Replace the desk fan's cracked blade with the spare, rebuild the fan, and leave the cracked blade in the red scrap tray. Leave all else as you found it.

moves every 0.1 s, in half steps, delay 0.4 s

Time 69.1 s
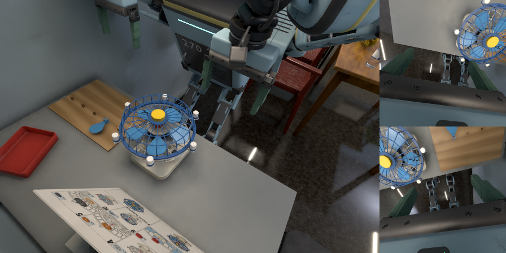C548 R462575397500600500418500557110e416535456 L532574338501600500418501558110e607525353

hold
B500502500
B500506500
B501512501
B501518501
B501523502
B501527502
B502531502
B502533502
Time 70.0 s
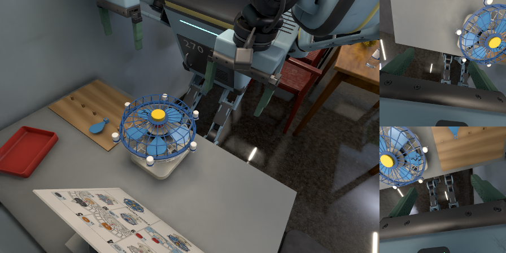C548 R465575395500600500418500557110e418535455 L535574336501600500418501557110e609525352

B502535502
B501536502
B501536502
B501534503
B502531503
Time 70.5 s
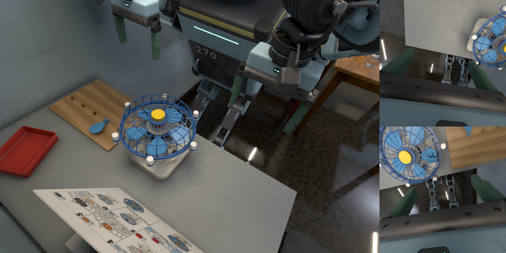C548 R478575384500600500417500557110e430535445 L549574326501600500418501557110e622525343

B502528502
B501524501
B501519501
B501514501
B500508501
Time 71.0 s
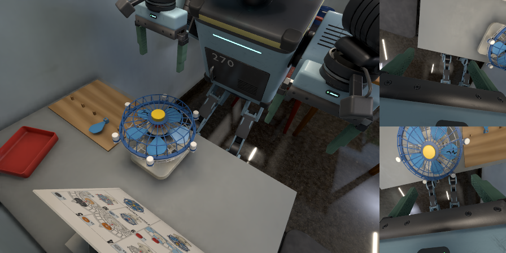C548 R494575372500600500417500556110e445535432 L565574315501600500417500556110e638525332

hold
hold
hold
hold
hold
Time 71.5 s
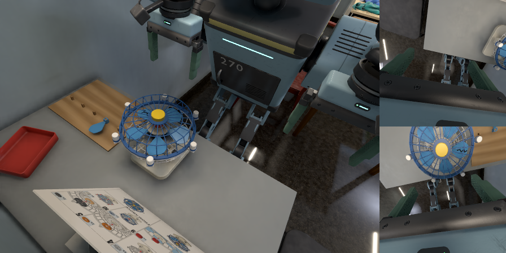C548 R501575367500600501417500555110e453535426 L572574310501600500417500556110e646525327

hold
hold
hold
hold
L504500498500498500500
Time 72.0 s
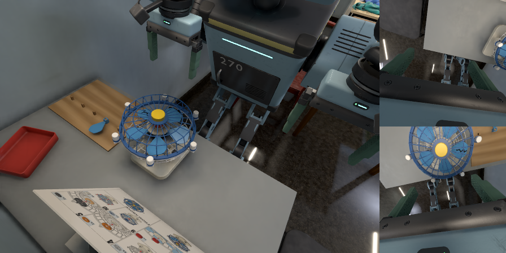C548 R500575367500600500417500555110e452535426 L571574310501600500417501556110e646525327

L509498495
L513496494498496500500
L517494492498492500500e517496510
L523494491498490502500e519496512
L529492489498490502500e526498513
L533494488498490500500e528500515
L537492488496488502500e530500517
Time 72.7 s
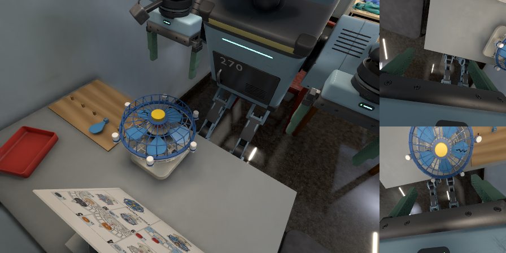C548 R500575367500600500417500555110e453535426 L573574309501600499416501554110e648525327

L541492487496486502500e536502518
L545492487498484504500e538504520
L549494487498484504500e541506522
L551494488498482504500e543510523
L551496490500482504500e543512523
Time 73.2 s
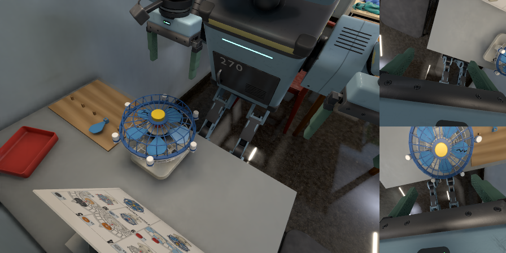C548 R500575367500600500417500555110e453535426 L581572306499600497411501546110e655525331

L553500492501482506500e545518523
L552502494501482508500e547522523
L552506496503482508500e547526523
L550510498505482509500e545530523
L546514501505484509500e545536521
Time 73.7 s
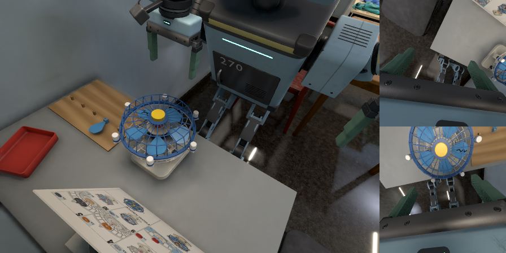C548 R500575367500600500417500555110e453535426 L594570303495600496405497531110e666527337

L541518504505486511500e542542517
L535522506507486511500e540544516
L529526507507488511500e533548510
L521528510510490513500e531550511
L513530511510492513500e527554505
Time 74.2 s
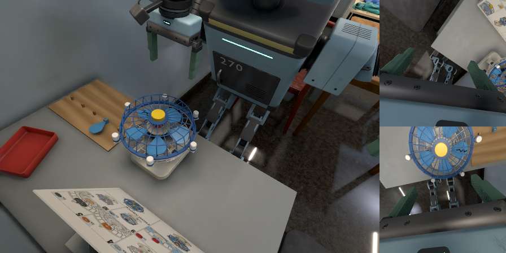C548 R500575367500600500417500555110e453535426 L608572302487599497402488515110e679535343

L505530511510494513500e520556500
L496532515510498513500e513556494
L488532515511500513500e507554489
L480530516511502511500e502556484
L472528519509506511500e496556478
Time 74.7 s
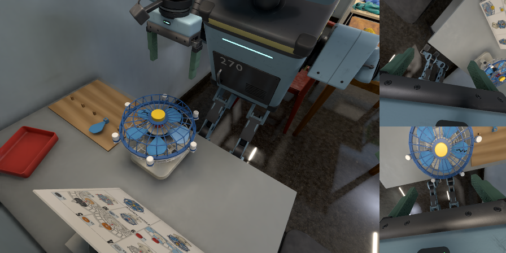C548 R500575367500600500417500555110e453535426 L615579304475597503403475503110e688549346

L464524520507508509500e489552473
L458522523507510507500
L455520525507512507500e476544466
Re500498502 L453514525507514505500e472536465
L451510526504516504500e470524461
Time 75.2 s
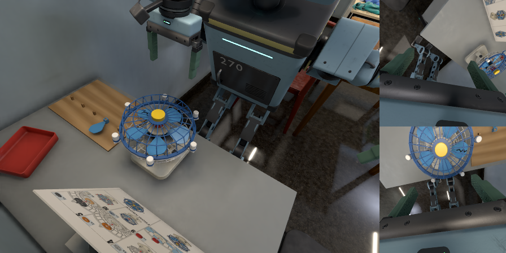C548 R500575367500600500417500555110e453535426 L611588309464593512407464500110e690565342

L445506530502518502500e459522456
L445504532500518500500e459514458
L449504534500518498500e460504462
L453500533498518498500e456500463
L457498533496518496500e456494465
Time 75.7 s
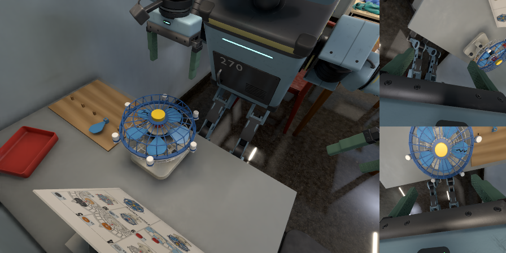C548 R500575367500600500417500555110e453534426 L599592315461590522409459509110e683575334

L459498531493518495500e456488467
L463498530493516493500e458480470
L469498530491516491500e457476473
L473498529489514491500e461476476
L477498527489512491500e462470480
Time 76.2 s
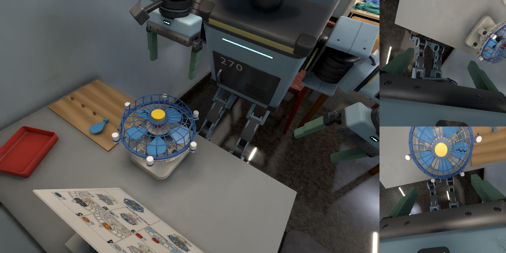C548 R500575367500600501417500555110e453535426 L585593324467591526411461525110e672576323

L481498524489512489500e462464482
L484498520489512489500e464464486
Re502494500 L486498518489510489500e469466489
L490500515489508491500e469466493
L494500515489508491500e475464497
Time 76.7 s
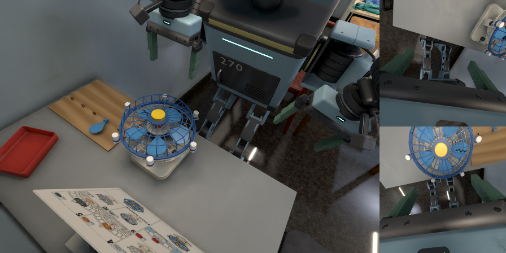C548 R500575367500600500417500555110e453534426 L577592332478595522413471540110e660570316

L495498513489506491500e478464498
L497498508489506491500e476468499
L497500506491504491500e480474498
L498500504491504493500
L501500506491504493500e486476502
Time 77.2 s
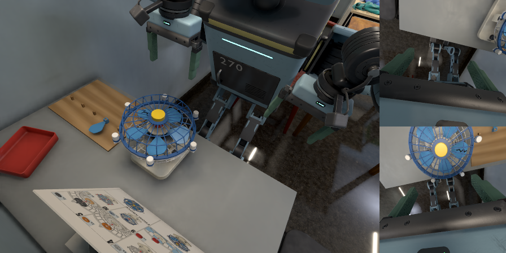C548 R500575367500600501417500555110e453534426 L574592337489599513415484551110e652560313

L500498504493502495500
L500498502494500497500
L500500502496500496500e494486503
Le496486504
hold
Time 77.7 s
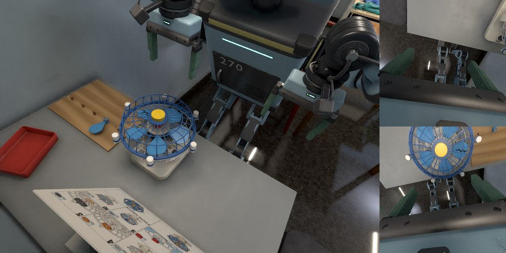C548 R500575367500600500417500555110e453534426 L573592339497600504417496555110e646553313

L500500500498502500500
hold
L500500500500500500500
hold
R500504498500500498486 L496502502500500500494
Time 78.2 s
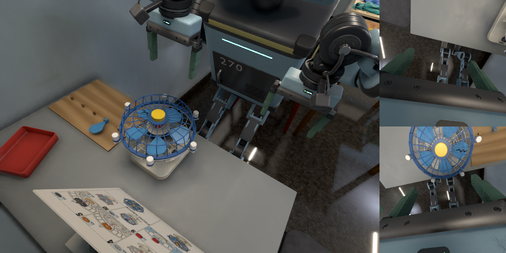C548 R500575367500600500417500555110e453534426 L573592339500600500417500556110e645550314

R495514494495500494500 L481506510500504500500
R491526491493500489471 L462512520500510500484
R486540485490500483500 L439520533500516500500
R484550482486500481468 L423526545500522500486
R484552482486500479500 L415528550500524500500e389490494
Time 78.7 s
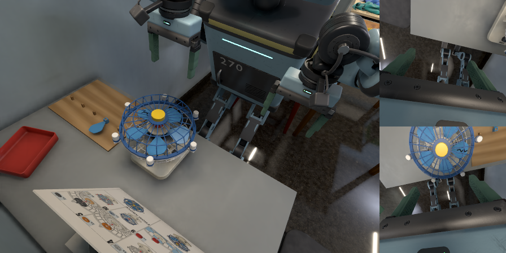C548 R500576367501600500417501555096e453535426 L573592340500600500417500556104e645550314

R484550482485500477468 L415528550500524500485e393492500
R484550480485500477500 L415530550500524500500e394498506
R486552479484502480471 L415530550502524500485
R486554481484502480500 L413528552502524500500
R486554483485500477488 L413528550500524502487
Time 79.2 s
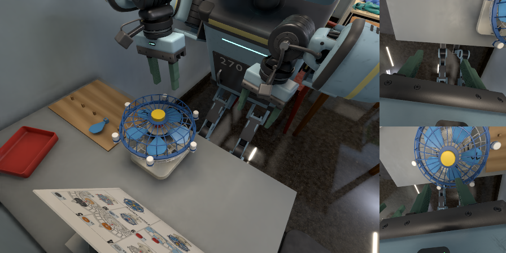C548 R497587363518598489419521554043e445545431 L554598350500600500429500570069e623548311

R489550489486500479500 L415528550500524502500
R495542494488500485500 L423528545500522502496e417512533
R500532498 L445524532500516502500
R502524500 L470520517500510502500
R502522500 L487512508
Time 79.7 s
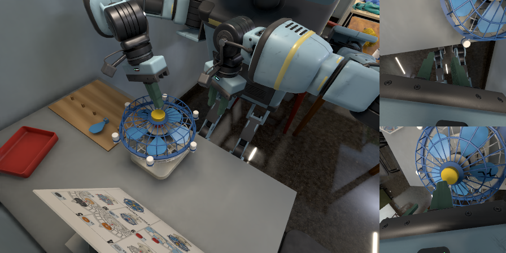C548 R493602358537590475426544550000e438560439 L531606364501600500446500584034e594550316

R502528500502500500500 L496504500500502500500
R502528500
hold
hold
hold
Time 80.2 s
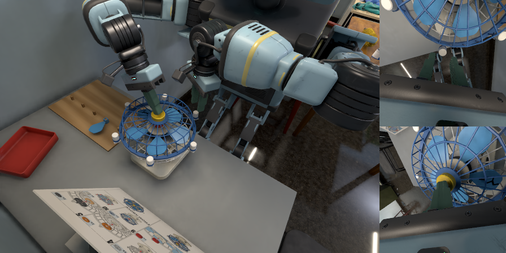C548 R492607357541586470428551548000e436566442 L520611371500600500456500590030e580553321

hold
L498500496
L495500494
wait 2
L500504498
L500516498
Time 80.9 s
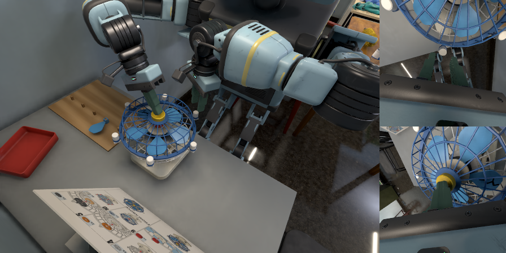C548 R492607357542586470428551547000e436567443 L520611371500600500456500590030e580553321

L498528496
L498536496
L498536498
L498530498
L498524498
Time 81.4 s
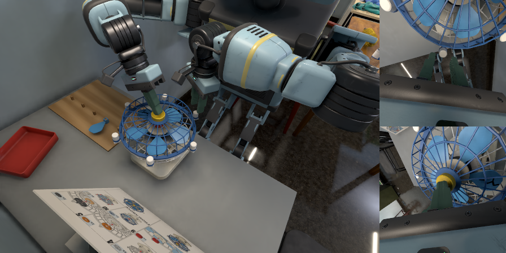C548 R492607357542586470428551547000e436567443 L520613370500600500456500590030e580553321

L500514498
hold
hold
L498500496500500500470
hold
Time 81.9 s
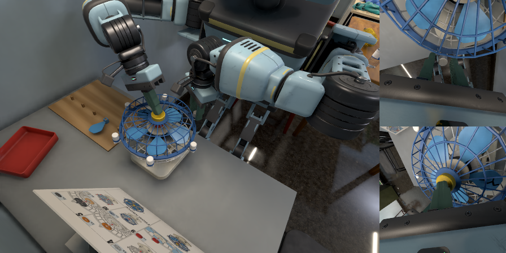C548 R492607357542586470428551547000e436567443 L520621370501600500457500590030e579558321

hold
hold
hold
L500494498
L500486498
L500478498
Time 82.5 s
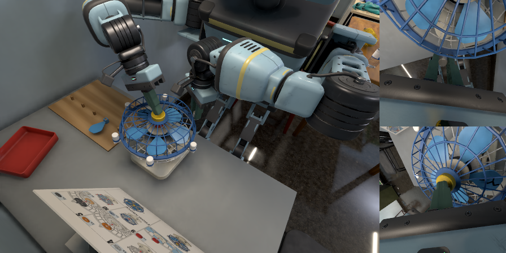C548 R492607357542586470429551548000e436567443 L520621370500600500456500590017e579558321

L500472498
L500470498e502480504
L498480498e502480504
L498490498e502488502
Le500500500
hold
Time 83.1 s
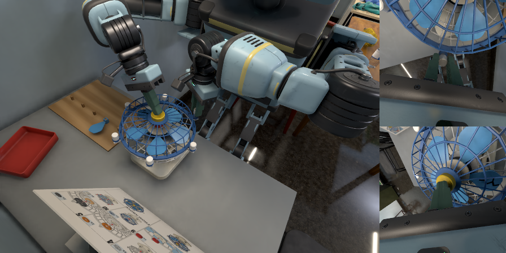C548 R492607357541586470428551548000e436567443 L520617370500600500456500590017e579557321

hold
L504482496500496500500
L511466489500492500500
L538472464500488500500
L566490438502486500500
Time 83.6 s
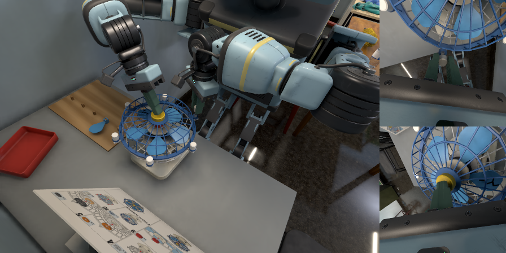C548 R492607357541586470428551548000e436567443 L520615370500600500456500590017e579554321

L580498425502484500500e606500456
L582502424500484498500e607502464
L580512427500484498500e606508472
L579526429500482498500
L569548436500478500500
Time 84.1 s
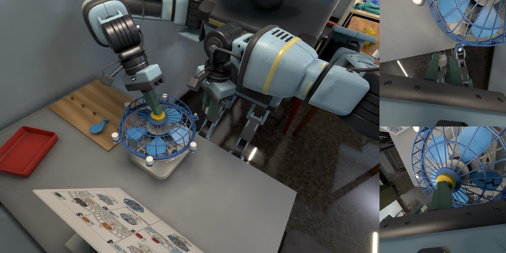C548 R492607357542586470429551547000e436567443 L530609361500600501448499585017e590553316

L557572447500478500500
L538592464500480498500
L521604475500480498500
L509610489500482500500e504552496
L502610496498484500500e492552497
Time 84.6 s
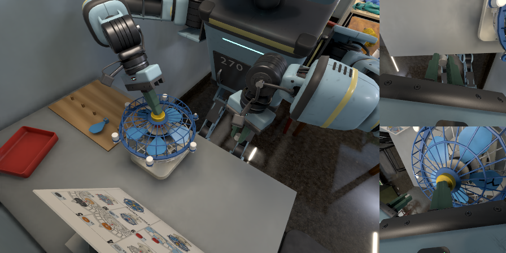C548 R492607357541586470428551548000e436567443 L551617343500600501434499575017e618557309

L498608498498484500500e488554497
L498604498500484500500e490556499
L498582498500488502500e494542501
L498554498500494502500e496530502
L498530498500496500500
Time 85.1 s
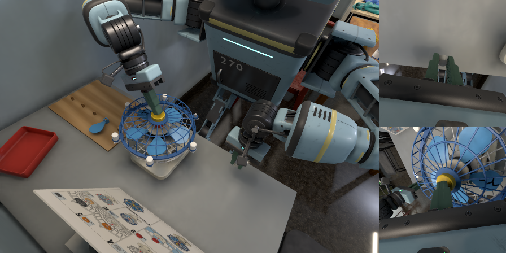C548 R492607357541586470428551548000e436567443 L555645339501600500422500562017e624571307

L500516498500498500513
L500506498500500500500
hold
hold
hold
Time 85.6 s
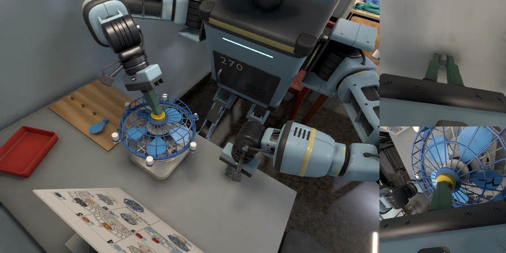C548 R492607357541586470428551548000e436567443 L555662339500600500417500556017e621582307

hold
L498482498500498500500
L498458498500496500500
L500428498500492500500
L500408500500488500500e510450499
L498398498500486500500e512440499
Re501502494 L498398498502486500500e506442503
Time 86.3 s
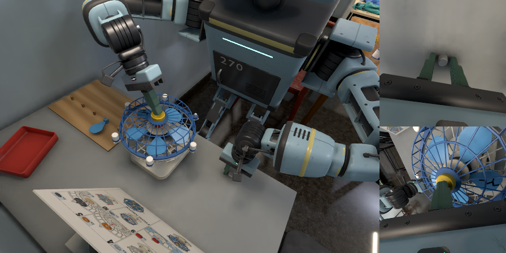C548 R492607357541586470428551548000e436567443 L555660339500600500417500556030e622582307

L492398497502486498500
L481400494500486498500
L463408490500486500500
L444418486502484500500
L424436482502482500500e439464509
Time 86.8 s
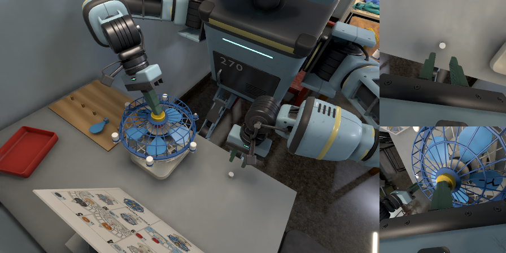C548 R492607357541586470428551548000e436566443 L555636339499600500411499546030e625569307

L409456480500484500500e423470513
L401478477500486498500e413482516
L397492475500486500500
L397500475500486500500
L397502475498486500500
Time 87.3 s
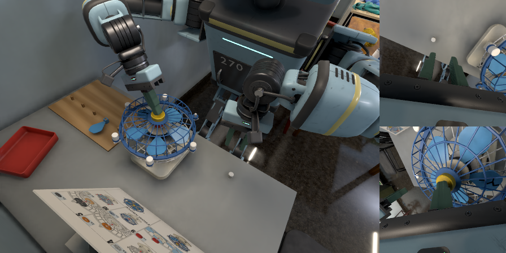C548 R492607357541586470428551548000e436566443 L543613336500600501406499533030e616557309

L394504474498488502500
L394504474500488502500
L396504473500488502500
L405506476498488500500
L428510482498490500500
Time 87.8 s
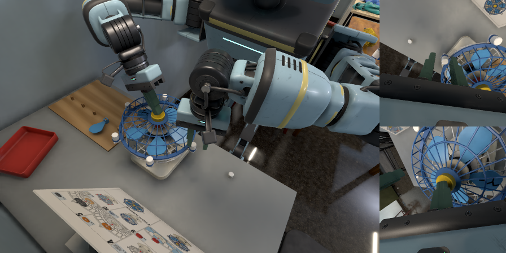C548 R492607357541586470428551548000e436566443 L516609331501600501402501520030e591555315

L454514487498494502500
L479512490
hold
L500502496500500500500
L500502496
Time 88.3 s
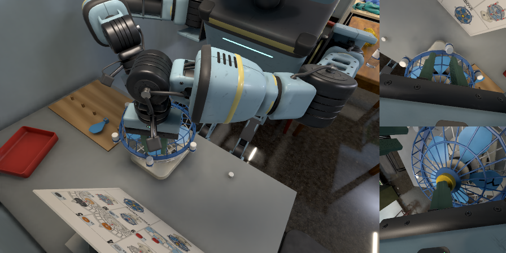C548 R492607357542586470428551547000e436566443 L491609326501600501400501509030e568559329

hold
L498506498
L498518498e498498500
L500530496e502510496
L500536496e500514496
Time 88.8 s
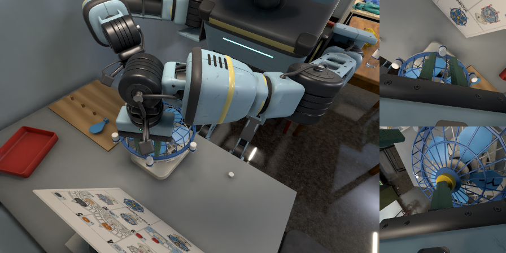C548 R492607357541586470428551548000e436566443 L489611325500600500400500508030e566560330

L500536498e501520494
L498530498e498510498
L500532498e498514498
L496510496e500502500
Le502510498
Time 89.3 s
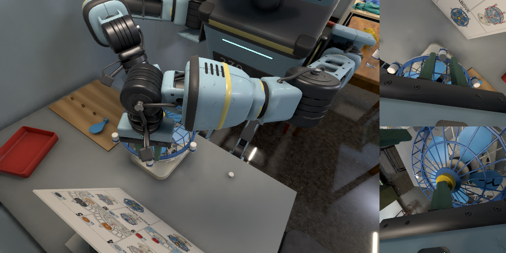C548 R492607357541586470429551548000e436566443 L489616325500600501400500508030e566562330

hold
L500500498500500500470
hold
hold
hold
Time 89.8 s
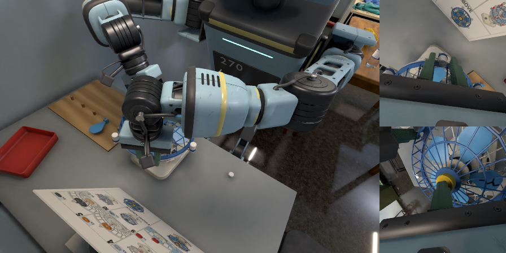C548 R492607357541586470428551548000e436566443 L489621324500600500400500508030e566564329

hold
L500494498
L498488498
L498480498
L498476498
L500480498
L500482498
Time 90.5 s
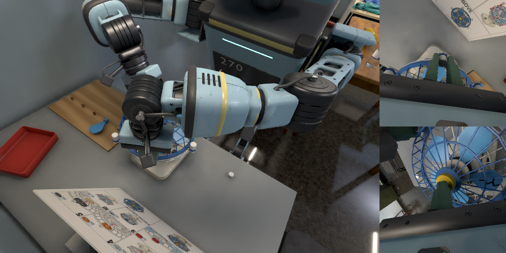C548 R492607357542586470428551547000e436566443 L489621324500600500400500508017e566564329

L500490498
L498498498
hold
hold
hold
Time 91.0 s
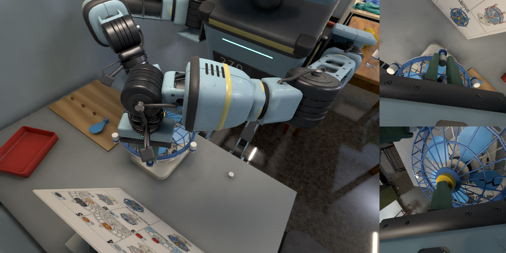C548 R492607357542586470428551547000e436566443 L489615324500600500400500508017e566562330

hold
hold
L498504498
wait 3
L502484496500498500500
L511468495500494500500
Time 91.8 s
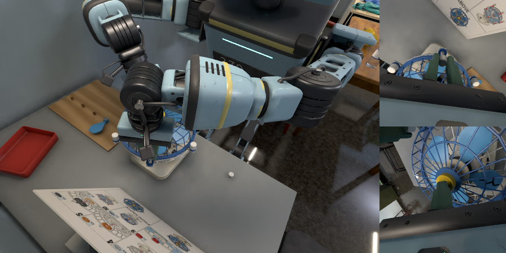C548 R492607357542586470428551547000e436566443 L489615325500600500400500508017e566562330

L547472489500490500500e548474464
Re501500494 L583488483500486498500e584476442
L602498479502484500500e602484436
L606504480502486498500e606494444
L606502480502486498500e604494454
L604508480502484498500e603494464
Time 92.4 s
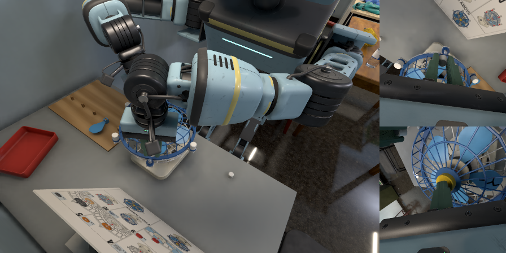C548 R492607357542586470429551547000e436566443 L493610324500600500400500504017e570558327

L602520479502482500500
L596534479502482500500
L583556483502482498500
L567578486500480498500
L543594489500482500500
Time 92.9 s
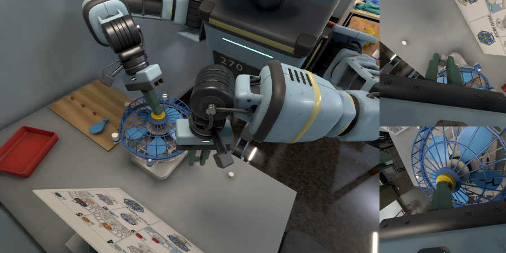C548 R492607357542586470428551547000e436566443 L521610318500600500401500490017e598555312

L523602493500484500500e519540494
L510606497500484498500
L502606498500484500500
L498608498502486500500
L498598496500488500500e486548502
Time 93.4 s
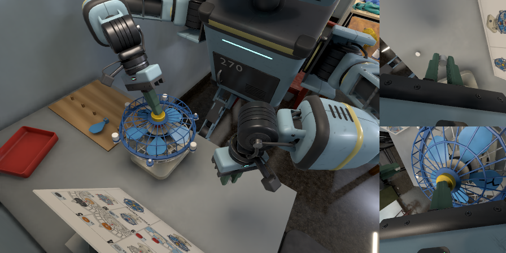C548 R492607357541586470428551547000e436566443 L542627315499600500404499473017e618564307

L498576498500490500500e488534501
L498550498500494502500e494522501
L500530498
L500514498500498500513
hold
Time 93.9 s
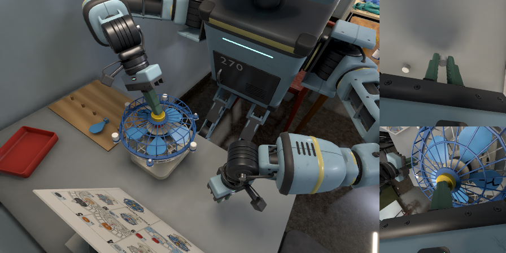C548 R492607357542586470428551548000e436565443 L543655314500600500408501460017e616577307

L498504498
hold
hold
hold
hold
